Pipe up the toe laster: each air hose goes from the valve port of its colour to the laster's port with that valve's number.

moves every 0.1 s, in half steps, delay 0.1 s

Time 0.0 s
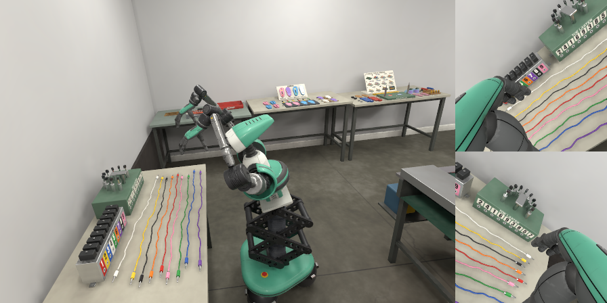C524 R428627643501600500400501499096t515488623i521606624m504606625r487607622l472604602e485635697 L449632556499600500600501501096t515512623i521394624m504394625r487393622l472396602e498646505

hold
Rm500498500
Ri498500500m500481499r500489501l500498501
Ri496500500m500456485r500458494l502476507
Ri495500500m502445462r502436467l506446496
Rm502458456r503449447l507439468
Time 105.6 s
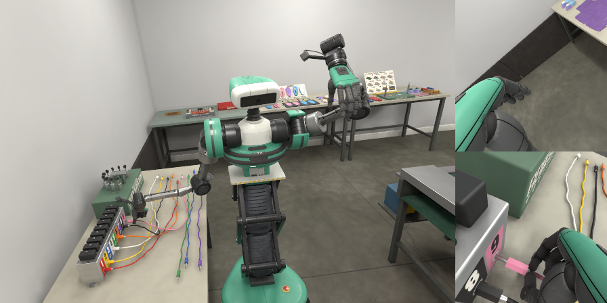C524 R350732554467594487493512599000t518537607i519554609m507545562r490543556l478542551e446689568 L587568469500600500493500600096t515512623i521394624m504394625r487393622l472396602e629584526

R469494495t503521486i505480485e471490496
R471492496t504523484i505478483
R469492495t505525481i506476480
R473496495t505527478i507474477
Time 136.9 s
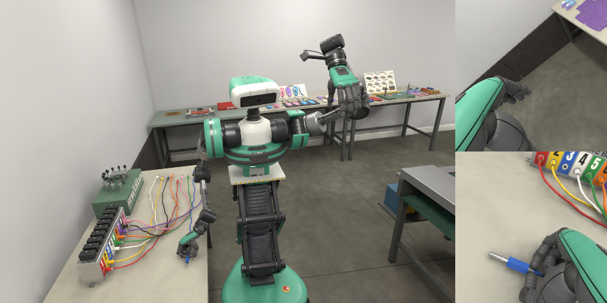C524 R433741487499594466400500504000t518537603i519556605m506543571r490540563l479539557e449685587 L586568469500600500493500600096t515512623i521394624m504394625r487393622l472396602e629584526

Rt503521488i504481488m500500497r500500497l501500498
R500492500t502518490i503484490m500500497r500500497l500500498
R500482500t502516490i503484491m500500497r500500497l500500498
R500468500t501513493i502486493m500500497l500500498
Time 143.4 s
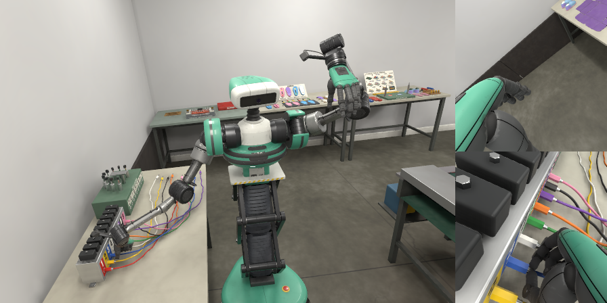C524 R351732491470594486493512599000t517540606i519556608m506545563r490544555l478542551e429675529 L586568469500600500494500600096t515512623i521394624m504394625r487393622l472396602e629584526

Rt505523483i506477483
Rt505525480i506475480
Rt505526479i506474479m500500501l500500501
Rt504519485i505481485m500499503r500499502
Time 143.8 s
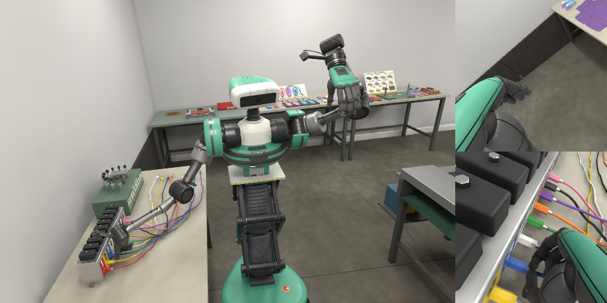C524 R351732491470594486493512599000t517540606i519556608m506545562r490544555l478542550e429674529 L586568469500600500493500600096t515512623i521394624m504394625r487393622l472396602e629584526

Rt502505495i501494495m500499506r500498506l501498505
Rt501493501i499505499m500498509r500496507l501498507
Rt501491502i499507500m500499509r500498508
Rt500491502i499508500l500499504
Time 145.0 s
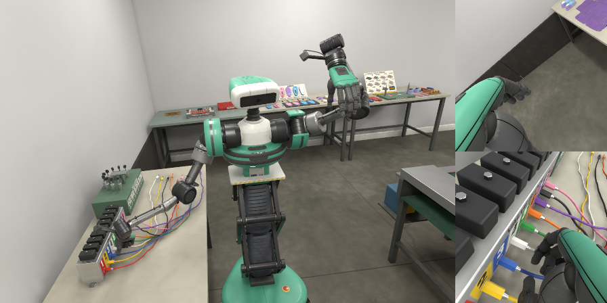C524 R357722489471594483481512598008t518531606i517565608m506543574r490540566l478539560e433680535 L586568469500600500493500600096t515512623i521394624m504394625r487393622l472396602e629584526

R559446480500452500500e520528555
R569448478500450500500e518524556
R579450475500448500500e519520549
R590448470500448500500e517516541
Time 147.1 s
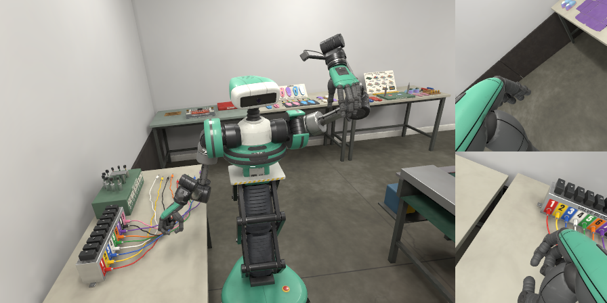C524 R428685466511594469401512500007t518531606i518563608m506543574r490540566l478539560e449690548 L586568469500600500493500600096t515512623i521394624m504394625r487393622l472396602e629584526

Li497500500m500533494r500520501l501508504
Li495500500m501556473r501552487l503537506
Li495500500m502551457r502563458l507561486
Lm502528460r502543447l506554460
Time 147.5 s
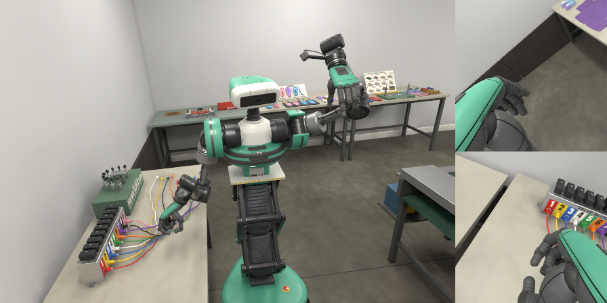C524 R428686466511594469401512500007t518531606i518563608m506543574r490540566l478539560e449690548 L586568469500600500493500600075t515512623i517395624m505448601r488445608l474434608e629584526

Lr502515460l505528455
Lm501503491r501501486l501504473
Lm500501495r500500498l500500491
Li500502501m500500496r500500497l500499495
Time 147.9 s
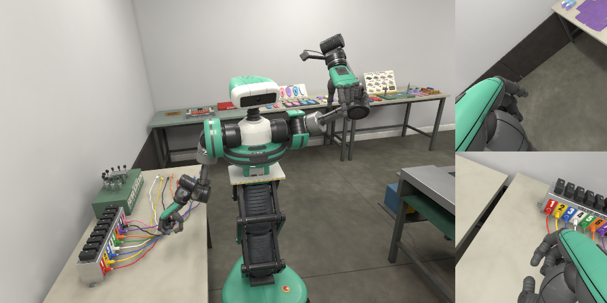C524 R428686466511594469401512500007t518531606i518563608m506543574r490540566l478539560e449690548 L586568469500600500493500600071t515512623i515395624m506457577r490460570l479461563e629584526

L505500502t500494502i500512502
L515500504t500489501i500517499e511500513
L516498506t500489501i500514497
L509498505t500489500i500510490
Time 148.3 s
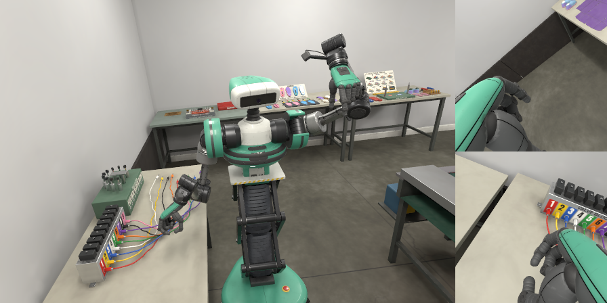C524 R428685466511594469401512500007t518531606i518563608m506543574r490540566l478539560e449690548 L588568470500600500493500600053t515502625i515411624m506456574r490460566l479461560e630584527

Lt500491496i501510484
Lt500489489i501511486
Lt500488483i501510492
Lt500491486i501510498
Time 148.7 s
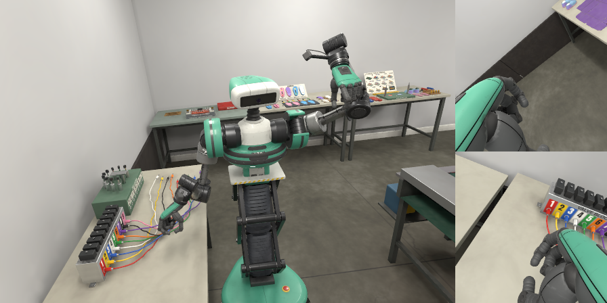C524 R428686466511594469401512500007t518531606i518563608m506543574r490540566l478539560e449690548 L589568470500600500493500600033t516488615i516425608m506456574r490460566l479461560e631584527

Lt501489491i502512500
Lt501490497i501507500 B500500501
Lt501489499i500505500 B500501504
Lt501491500i500503500 B500502508
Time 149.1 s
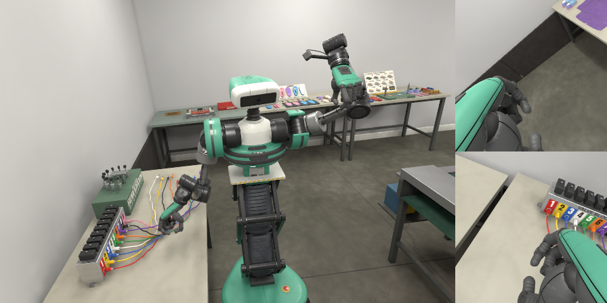C524 R429686465511594469401512499007t518531606i518563608m506543574r490540566l478539560e449690548 L589568470500600500493500600015t517476606i518435608m506456574r490460566l479461560e631584528

B500502512
Lt500499499i501505498l500500499 B500503516
Lt500504500i500501500l501500500 B500504520
Lt500499500 B500505523
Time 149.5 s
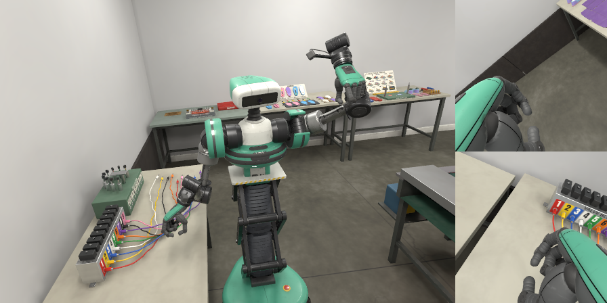C524 R435686461513594469401512495007t518531606i518563608m506543574r490540566l478539560e452690544 L595568474500600500488500599009t517472606i518439607m506456574r490460566l479461559e634584533

Lt501492497i501506497m500500499r500499499l500500499 B500505527
Lt501500500i500499500l500500499 B500506530
Lt500499501m500500501r500499500l500501500 B499506534
Lt500501502m500500501r500500501l500500501 B499507538
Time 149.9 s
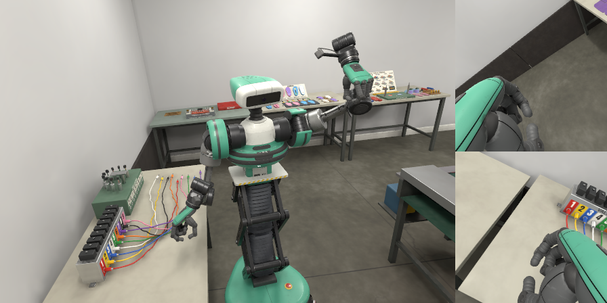C524 R447686454516594471402512486007t518531606i518563608m506543574r490540566l478539560e456690538 L605568480500600500479500598007t518470606i518439607m506456574r490459565l479461559e639584544

B500508541
B500509544
B499509548
B499509551
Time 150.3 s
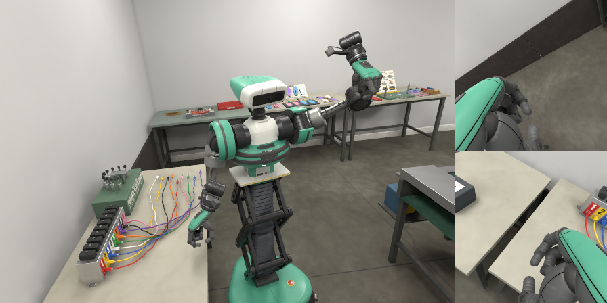C524 R467686445519594473405512473007t518531606i518563608m506543574r490540566l478539560e464690530 L620568493500600500466500594006t518468607i518438607m506456574r490460566l479461560e644584560

B500510554
B500511557
B499512560
B499512562
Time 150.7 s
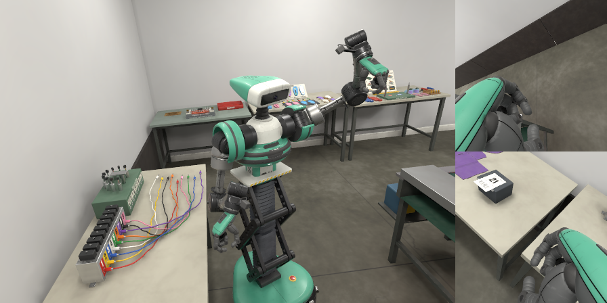C524 R493686438524594477411512457007t518531606i518563608m506543574r490540566l478539560e476690521 L635568511500600500451500587006t518468607i518438607m506456574r490460566l479461560e648584581

B499512565
B499513568
B499514570
B499514572
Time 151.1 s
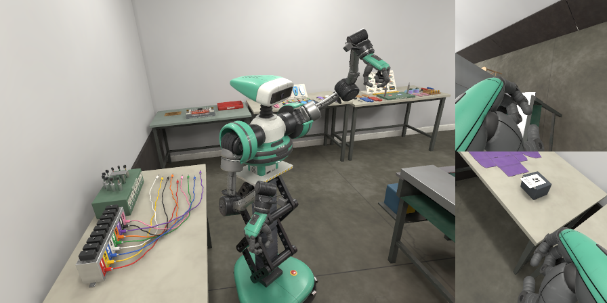C524 R525686435528594482421512439007t518531606i518563608m506543574r490540566l478539560e492690513 L650568536500600500434500575006t518468607i518438607m506456574r490460566l479461560e648584608

B499514575
B499514577
B499515578
B499515579
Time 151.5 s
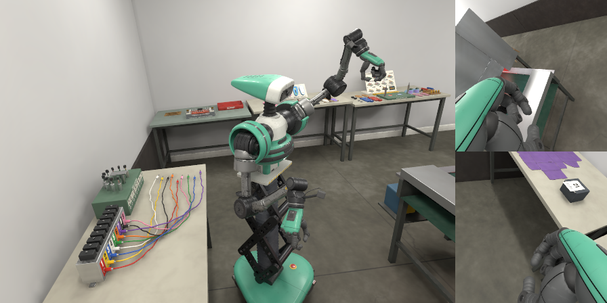C524 R562686441531594489437512423007t518531606i518563608m506543574r490540566l478539560e511690509 L660568567500600500418500558006t518468607i518438607m506456574r490460566l479461560e642584636

B499516581
B498516583
B498516584
B499516585
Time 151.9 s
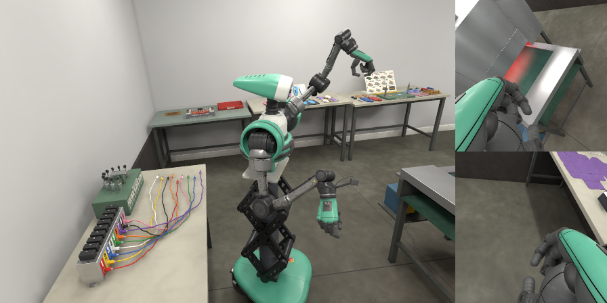C524 R599686456533594497459512410007t518531606i518563608m506543574r490540566l478539560e533690509 L662568603500600500407500536006t518468607i518438607m506456574r490460566l479461560e627584665

B499516586
B499517587
B498517587
B498517587
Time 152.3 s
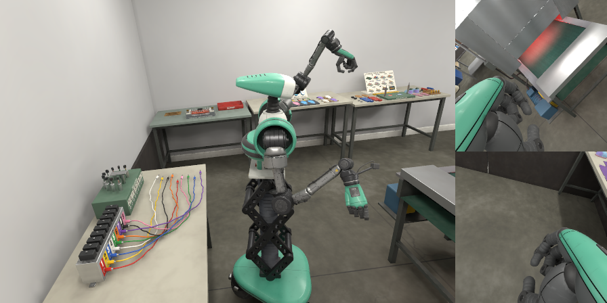C524 R632686480532594506484512402007t518531606i518563608m506543574r490540566l478539560e555690515 L655568639500600500401500510006t518468607i518438607m506456574r490460566l479461560e605584690

B498516587
B499516588
B499517588
B499517587
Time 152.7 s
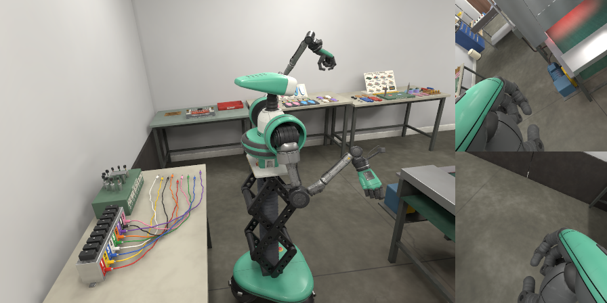C524 R658686514530594514510512401007t518531606i518563608m506543574r490540566l478539560e574690526 L638568673500600500401500483006t518468607i518438607m506456574r490460566l479461560e576584709

B499517586
B498516586
B498516586
B499516585
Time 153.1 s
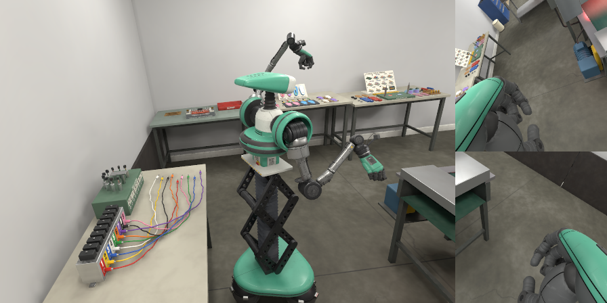C524 R674686552525594522536512407007t518531606i518563608m506543574r490540566l478539560e590690542 L613569701500600500409500458006t518468607i518438607m506456574r490460566l479461560e544584719

B499516583
B499516581
B499515580
B499515579
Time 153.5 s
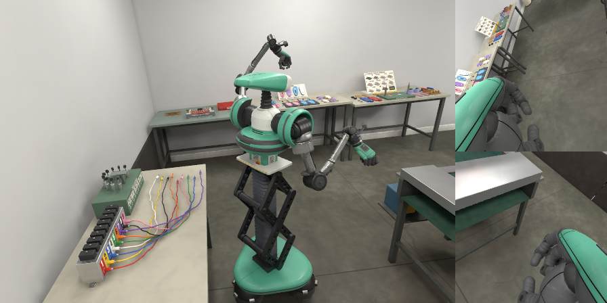C524 R680686592519594527557512419007t518531606i518563608m506543574r490540566l478539560e601690561 L584568720500600500422500437006t518468607i518438607m506456574r490460566l479461560e513584721

B498515577
B499515575
B499514573
B499513571
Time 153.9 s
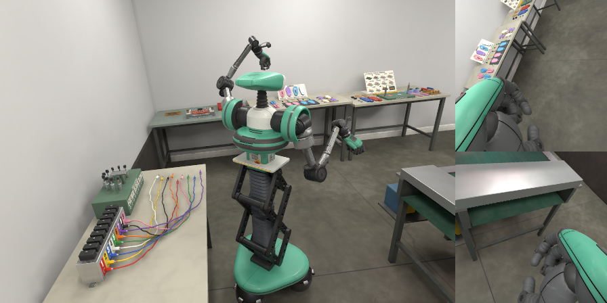C524 R676685628512594531574512434007t518531606i518563608m506543574r490540566l478539560e606690580 L553568731500600500439500421006t518468607i518438607m506456574r490460566l479461560e484584715

B499513568
B499513566
B499512563
B499511561
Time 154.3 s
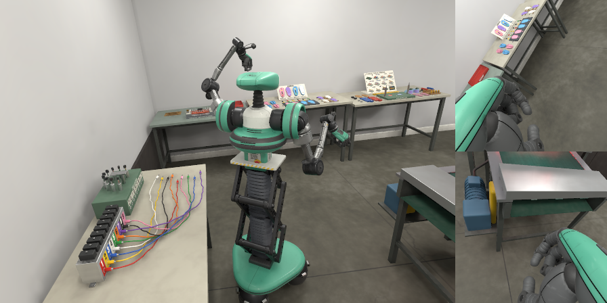C524 R666686658506594533586512451007t518531606i518563608m506543574r490540566l478539560e607690597 L525568734500600500456500410006t518468607i518438607m506456574r490460566l479461560e460584705

B499511558
B500511555
B500510552
B500509549
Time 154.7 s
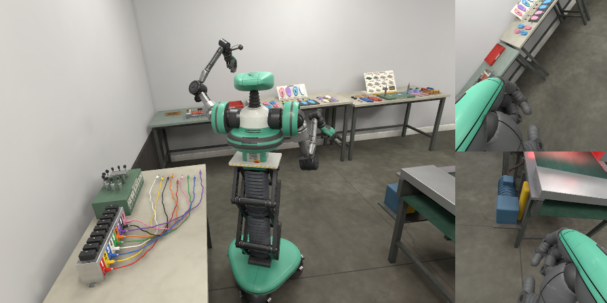C524 R653685682500594533593512466007t518531606i518563608m506543574r490540566l478539560e605690612 L501568733500600500472500404006t518468607i518438607m506456574r490460566l479461560e442584693

B499509545
B499508542
B499507539
B500507535
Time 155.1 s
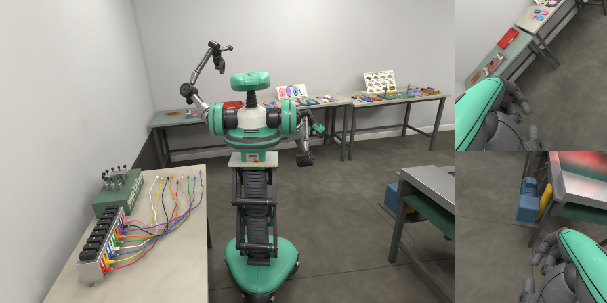C524 R640685698496594533597512478007t518531606i518563608m506543574r490540566l478539560e602690622 L483568729500600500485500401006t518468607i518438607m506456574r490460566l479461560e430584682

B500506531
B500505528
B500505525
B500504521
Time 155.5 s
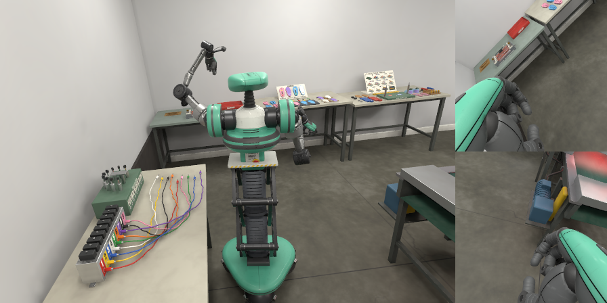C524 R631686708493594532598512487007t518531606i518563608m506543574r490540566l478539560e599690629 L472568725500600500493500400006t518468607i518438607m506456574r490460566l479461560e422584673

B500503517
B500502513
B500502509
B500501505
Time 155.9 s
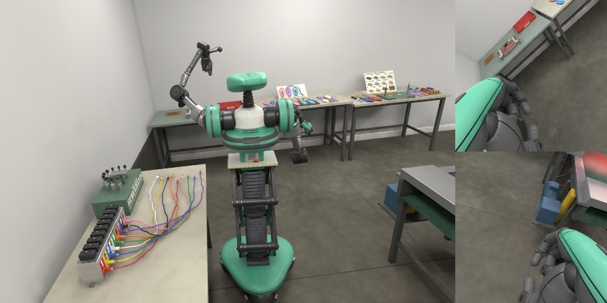C524 R626685712492594532599512491007t518531606i518563608m506543574r490540566l478539560e598690632 L466568723500600500498500400006t518468607i518438607m506456574r490460566l479461560e419584669

hold
hold
hold
hold
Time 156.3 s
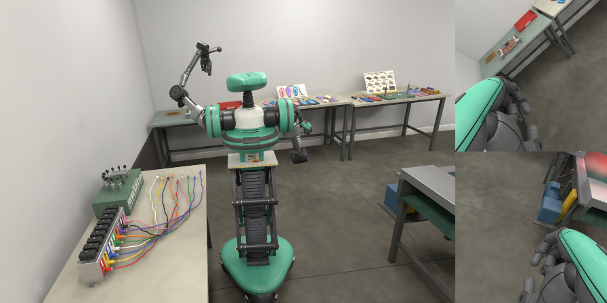C524 R626686713492594532599512491007t518531606i518563608m506543574r490540566l478539560e598690633 L466568723500600500498500400006t518468607i518438607m506456574r490460566l479461560e419584669

L503502501
L505504506501500497500
L510508511
L514510511503502496500e503516516
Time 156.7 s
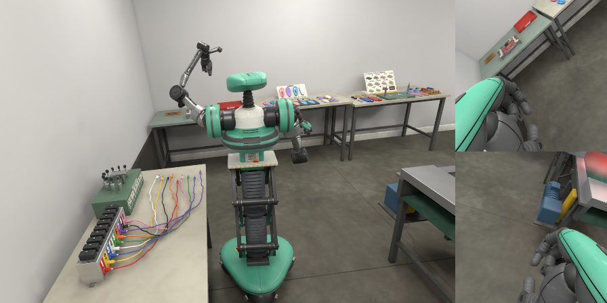C524 R626685713492594532599512491007t518531606i518563608m506543574r490540566l478539560e598690633 L467569724501600501498501400006t518468607i518438607m506456574r490460566l479461560e419585670

L519512516504502494500e505520520
L520516519503502492500e505522520
L523518520503502492500e506524522
L526520521504502489500e504528522
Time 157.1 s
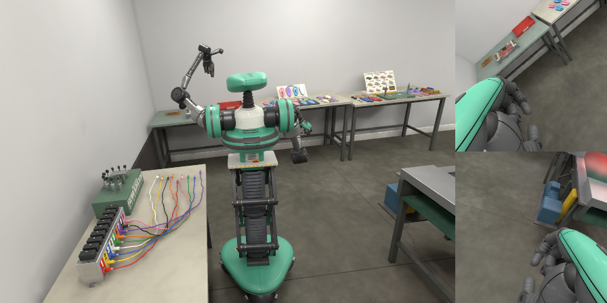C524 R626686713491594532599512491007t518531606i518563608m506543574r490540566l478539560e598690633 L472573728506600503496503400006t518468607i518438607m506456574r490460566l479461560e420589674

L526522523505502487500e505534524
L527526525506502484500e506540526
L528528526505502482500e506546526
L526526527504500480500e508548527
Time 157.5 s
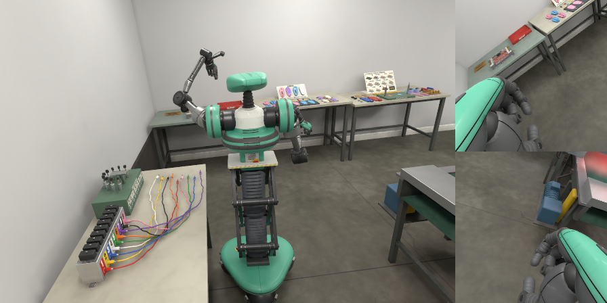C524 R626686713491594532599512491007t518531606i518563608m506543574r490540566l478539560e598690633 L478578733517598507495508400006t518468607i518438607m506456574r490460566l479461560e421598680

L526528527505498478500e508556525
L525530528505498473500e506560522
L518530529504496471500e505568520
L509530529505494469500e510572517
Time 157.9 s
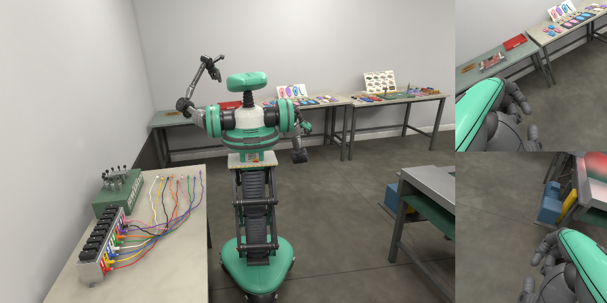C524 R626685713491594532599512491007t518531606i518563608m506543574r490540566l478539560e598690633 L484584740535593511499512401006t518468607i518438607m506456574r490460566l479461560e423611685

L503532530504492467500e511580513
L494530529502488463500e506580504
L485536529502486462500e505584497
L474536530502482462500e506586490
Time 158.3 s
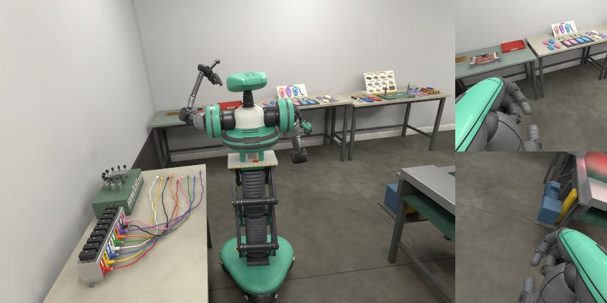C524 R626686713491594532599512491007t518531606i518563608m506543574r490540566l478539560e598690633 L484590747558580517511513401006t518468607i518438607m506456574r490460566l479461560e425629686

L461538530502478462500e507588483
L449542527502474462500e508590474
L434550525499470461500e506590466
L422554522497468461500e506586457
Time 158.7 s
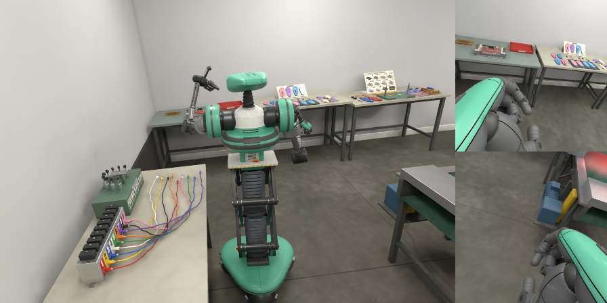C524 R626686713491594532599512491007t518531606i518563608m506543574r490540566l478539560e598690633 L473599753574559531532508406006t518468607i518437607m506456574r490460566l479461560e426648680

L408560517499464465500e506584448
L396566510498460468500e506580439
L386574499497456470500e506576433
L379578489496454473500
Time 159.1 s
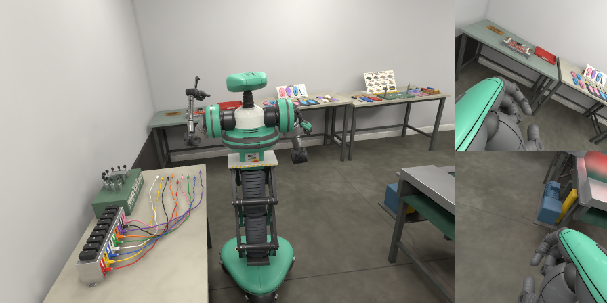C524 R626686713491594532599512491007t518531606i518563608m506543574r490540566l478539560e598690633 L451612756575540552559495419006t518468607i518437607m506456574r490460566l479461560e427666667

L377584479496454478500
L375594471492454484500e505554413
L378608463487456491500e503546410
L385620455483458497500e507538408
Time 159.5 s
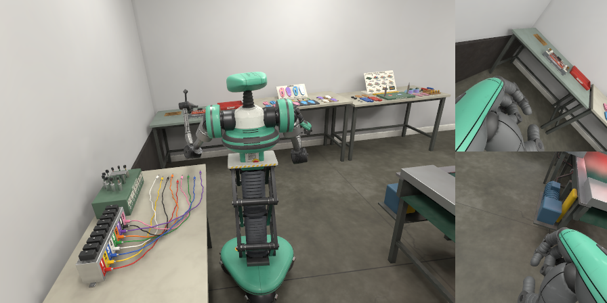C524 R626685713491594532599512492007t518531606i518563608m506543574r490540566l478539560e598690633 L423632751558534574581482444006t518468607i518437607m506456574r490460566l479461560e429679649

L394634449479462503500e511532406
L402642443473468508500e511524408
L408650433467472509500e510516411
L416648423466476512500e511508413
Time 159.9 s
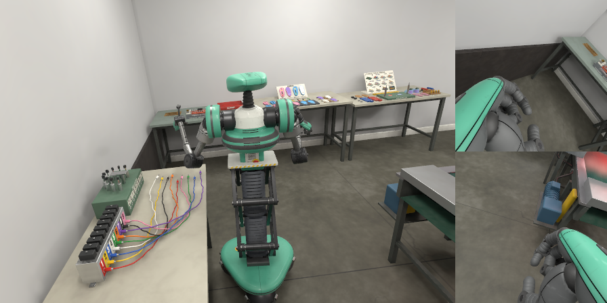C524 R626686713491594532599512492007t518531606i518563608m506543574r490540566l478539560e598690633 L400663738537550578593478470006t518468607i518437607m506456574r490460566l479461560e432684628

L423644413464478513500e512502414
L430632405465480515500e512496419
L436616398467484514500e512492423
L441602395467486514500e511488430
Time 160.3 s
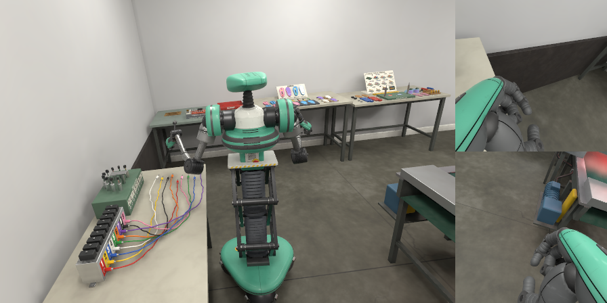C524 R626686713491594532599512492007t518531606i518563608m506543574r490540566l478539560e598690633 L383693718520572567598482490006t518468607i518437607m506456574r490460566l479461560e434684610

L445588395469488515500e509484436
L451574397471488514500e509482440
L456562404472490511500e507482450
L461550410477492511500e508482456
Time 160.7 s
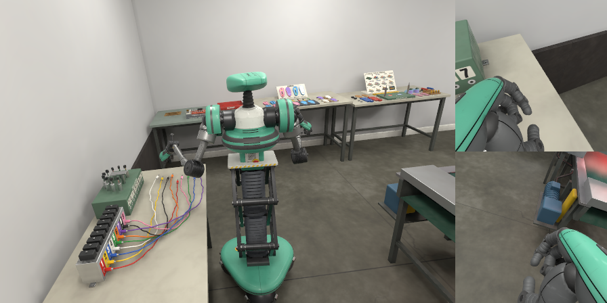C524 R626685713491594532599512491007t518531606i518563608m506543574r490540566l478539560e598690633 L372710695507586551600491501006t518468607i518437607m506456574r490460566l479461560e436680597

L467540418478494510500e507482459
L473530429482496509500e504484467
L477522442486496507500e503486474
L485516454487496506500
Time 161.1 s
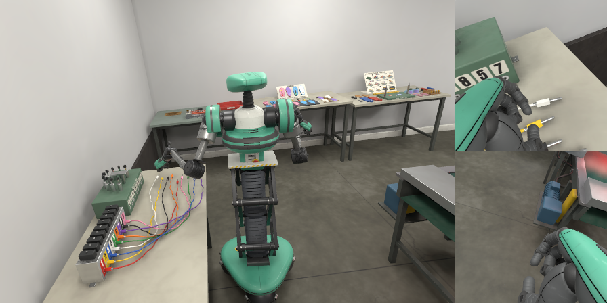C524 R626686713491594532599512491007t518531606i518563608m506543574r490540566l478539560e598690633 L365718679500592539600498505006t518468607i518437607m506456574r490460566l479461560e438676590

L488510466491498504500
L492506479494498501500
hold
hold
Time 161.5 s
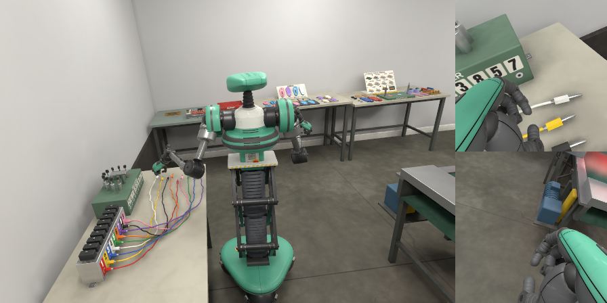C524 R626685713492594532599512491007t518531606i518563608m506543574r490540566l478539560e598690633 L363719674498594534600500507006t518468607i518437607m506456574r490460566l479461560e438675588

hold
L495508513
L489518528500502500500
L489532528
L491544522
